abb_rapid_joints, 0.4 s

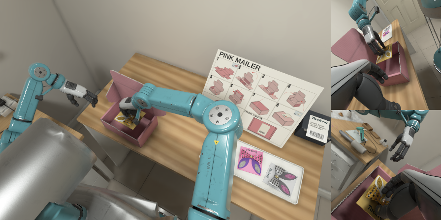R joints 109 9 -110 86 100 -35 3, 496 94 125, 0 0 -100, 30 95 0, 31, tips 15 25 124, 21 71 126, 4 71 125. L joints 51 44 -15 89 85 -101 -54, 504 315 143, 0 0 -100, -21 98 0, 62, tips 15 -8 125, 21 -85 126, 4 -85 126. Torso joints 262. Base. Camera 89 -201 873, 52 18 -83, 24 -97 -6
T_ROB_R: MoveAbsJ [108.7,8.6,-110.1,85.9,99.6,-35.4,2.7], vmax, fine, tool0;
T_ROB_R: g_MoveTo 31.2;
T_ROB_R: Set_thumb [14.6,24.6,124.1];
T_ROB_R: Set_index [20.7,70.5,125.5];
T_ROB_R: Set_middle [3.9,71.1,125.4];
T_ROB_L: MoveAbsJ [51.3,44.3,-14.6,88.9,85.3,-101.3,-54.1], vmax, fine, tool0;
T_ROB_L: g_MoveTo 62.2;
T_ROB_L: Set_thumb [14.8,-7.9,124.6];
T_ROB_L: Set_index [20.9,-85.3,125.5];
T_ROB_L: Set_middle [3.9,-84.9,125.7];
Set_torso [262.1];
Set_base [0.0,0.0,0.0];

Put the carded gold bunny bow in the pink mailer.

T_ROB_R: MoveAbsJ [101.7,5.7,-114.7,80.9,95.3,-29.3,2.0], vmax, fine, tool0;
T_ROB_R: g_MoveTo 16.3;
T_ROB_R: Set_thumb [14.9,36.9,121.9];
T_ROB_R: Set_index [20.6,61.8,123.6];
T_ROB_R: Set_middle [4.1,66.6,124.0];
T_ROB_L: MoveAbsJ [51.2,44.4,-14.5,89.1,85.3,-101.3,-54.0], vmax, fine, tool0;
T_ROB_L: g_MoveTo 62.6;
T_ROB_L: Set_thumb [14.8,-7.7,124.5];
T_ROB_L: Set_index [20.9,-85.5,125.5];
T_ROB_L: Set_middle [4.0,-85.1,125.7];
Set_base [0.0,0.3,0.0];
